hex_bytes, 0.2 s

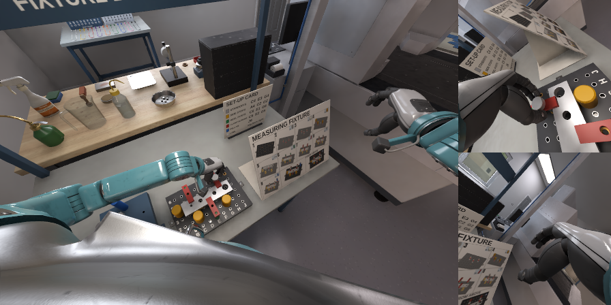R 378 276 322, 14 83 54, 20 -56 80, 65, tips 15 6 125, 24 87 125, 7 87 126. L -57 562 293, 0 100 -1, -64 -1 -77, 34, tips 15 -22 124, 23 -71 125, 6 -71 126. Base. Head 14 53. Camera 660, 0 80 60, 100 0 0

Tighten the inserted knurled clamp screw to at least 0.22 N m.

8008008008008008005008008008008008008008008008007F47F77FF7FB81C2C6A66800800800800800800800800800800800800800800
